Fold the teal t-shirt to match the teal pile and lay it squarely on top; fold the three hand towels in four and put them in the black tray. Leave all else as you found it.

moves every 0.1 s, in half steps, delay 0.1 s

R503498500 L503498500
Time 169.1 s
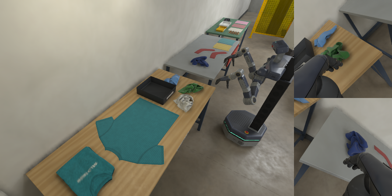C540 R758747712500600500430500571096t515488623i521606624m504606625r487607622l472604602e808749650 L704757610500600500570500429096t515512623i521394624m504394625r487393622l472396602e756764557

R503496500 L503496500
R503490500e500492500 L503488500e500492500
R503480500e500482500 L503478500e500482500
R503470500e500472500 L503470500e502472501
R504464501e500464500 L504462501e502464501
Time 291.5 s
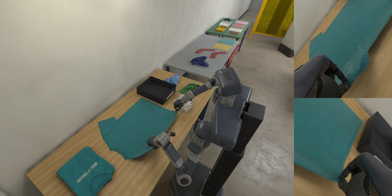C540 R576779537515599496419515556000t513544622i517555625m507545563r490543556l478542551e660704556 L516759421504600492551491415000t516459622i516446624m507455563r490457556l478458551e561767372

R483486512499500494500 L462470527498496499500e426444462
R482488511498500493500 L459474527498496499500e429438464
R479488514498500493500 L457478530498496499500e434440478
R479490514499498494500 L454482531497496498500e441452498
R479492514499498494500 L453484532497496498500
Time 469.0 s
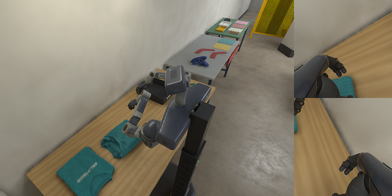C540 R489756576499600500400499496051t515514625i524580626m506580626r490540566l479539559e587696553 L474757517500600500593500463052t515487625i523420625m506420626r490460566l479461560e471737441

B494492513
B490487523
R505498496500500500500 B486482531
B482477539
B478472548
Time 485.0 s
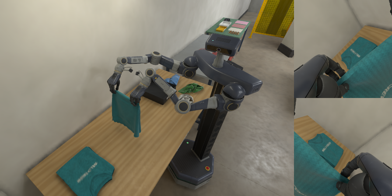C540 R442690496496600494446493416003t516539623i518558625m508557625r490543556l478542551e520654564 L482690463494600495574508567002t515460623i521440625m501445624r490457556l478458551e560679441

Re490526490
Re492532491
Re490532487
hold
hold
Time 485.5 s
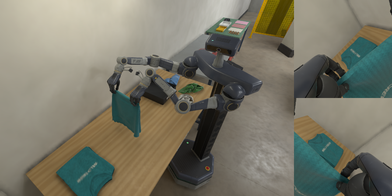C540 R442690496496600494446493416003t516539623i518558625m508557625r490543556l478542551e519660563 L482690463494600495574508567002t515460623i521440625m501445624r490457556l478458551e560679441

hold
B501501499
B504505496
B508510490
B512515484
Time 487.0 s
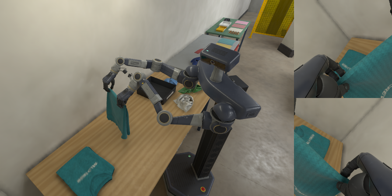C540 R430690501495600495425493434003t515539623i518558625m508558625r490543556l478542551e522661545 L459690457493600497590508544002t516460623i521440625m501445624r490457556l478458551e530679416

B545552446
B546553445
B546553445
B546553445
B545552446
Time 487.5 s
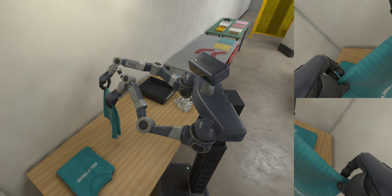C540 R422690506494600497413493451003t515539623i518557625m509558625r490543556l478542551e521661530 L441690458493600498597508524002t516459623i521440625m501445623r490457556l478458551e502679403

B543551448
B542549450
B540547452
B537544455
B534540458
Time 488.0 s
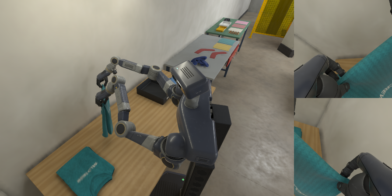C540 R415690512493600498405493469003t514539623i518557625m509558625r490543556l478542551e517661516 L424690461492600500600508505002t517459623i521440625m501445623r490457556l478458551e473679396

B531537462
B527533467
B523528471
B519523476
B515519481
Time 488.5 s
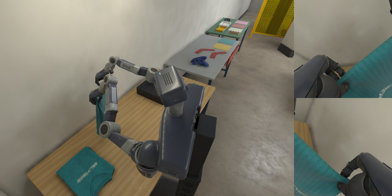C540 R411690517493600499402493482003t514539623i518557625m509558625r490543556l478542551e513661508 L414690465493600501599507492001t517459623i521440625m501445623r490457556l478458551e453679394

Li499521491 B511514486
B507508492
hold
hold
hold
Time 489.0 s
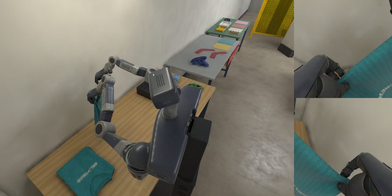C540 R410690519493600499401493486003t513539623i518557625m509558625r490543556l478542551e512661505 L411690467493600501599507488001t517459623i520440625m501445623r490457556l478458551e446679394

hold
hold
hold
hold
hold
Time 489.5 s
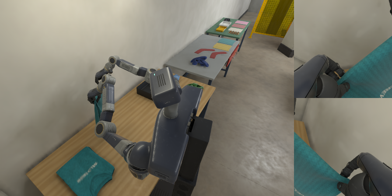C540 R411690519493600499401493486003t513539623i518557625m509558625r490543556l478542551e511661505 L411690467493600501599508488001t517459623i520440625m501445623r490457556l478458551e446679394

hold
R504498495
L501498496
R501498496
hold
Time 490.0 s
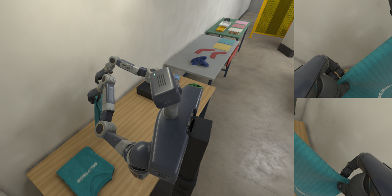C540 R411690519493600499401493486003t513539623i518557625m509558625r490543556l478542551e512661505 L411690467492600501599508488001t517459623i520440625m501445623r490457556l478458551e446679394

hold
hold
hold
hold
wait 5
R507498480500502500500 L504498478500502500500
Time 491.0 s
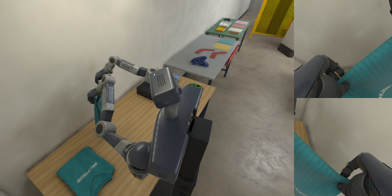C540 R411690519493600499401493486003t513539623i518557625m509558625r490543556l478542551e511661505 L411690467492600501599508488001t517459623i520440625m501445623r490457556l478458551e446679394

R511498463 L507498460
R513498452502504501500 L507498450500504500500
R515496451 L507498450500504500500
R516498449500504500500 L509500449500504500500
R516498449499506502500e516490505 L510500447500504500500
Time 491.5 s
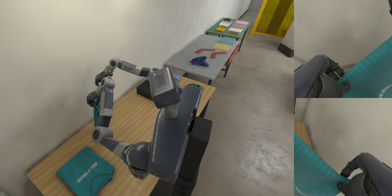C540 R413690510493600500401493488003t513539623i518557625m509558625r490543556l478542551e517661507 L412690458492600501599508485001t517459623i520440625m501445623r490457556l478458551e441684388

R517498448499506502500e519488504 L508498446500504500500
R516498442499506502500e513488502 L508498443500506500500
R517498440500506500500e510494503 L509498439500506500500e469504449
R519498439500504500500e503510502 L508498436500504500500e456478429
R518498436500504500500e503508502 L508500436500504500500e455468421
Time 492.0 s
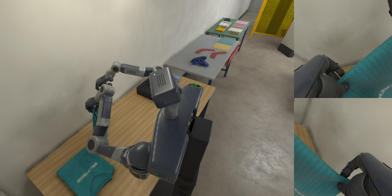C540 R417691496492600500401492494003t513539623i518557625m509558625r490543556l478542551e522658508 L414690444491600502598509480001t517459623i520440625m501445623r490457556l478458551e435690376

R520500434500506500500e499510502 L508502436498506499500e464474422
R521500436500506503500e494514501 L510500434498506499500e473482427
R522500434500506503500 L510498434500506500500e481486433
R522500431500506500500 L511498433500506500500e485492431
R522500431500506500500e484498495 L509500432500506500500e489494429
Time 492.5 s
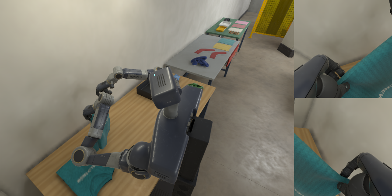C540 R422691478490600500400490499003t513539623i518557625m509558625r490543556l478542551e523660509 L416691426491600503596510475001t518459623i520440625m501445623r490457556l478458551e425684356

R523500430500506500500e475514496 L508500430500506500500e491488423
R522500428499508502500 L509500432500506500500e496476416
R523500430499508502500 L509500432500506500500e500472410
R525498431500506500500 L509500432500508500500e508470406
R526500429500506500500 L511500433499508502500e516468406
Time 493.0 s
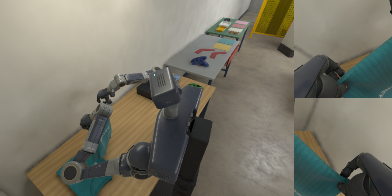C540 R427691459489599500401489506003t513539623i518557625m509558625r490543556l478542551e519658507 L418691408490599504595511470001t518459623i520440625m501445623r490457556l478458551e424679333

R524500428502508501500e456494482 L511500433500508500500e527472405
R526502429500510503500e447512480 L510500434500508500500e530476400
R525502431500510503500 L510500434502510501500e544478403
R526500432502510501500 L510500434502510501500e549500409
R529500432500510503500 L511500436500510503500
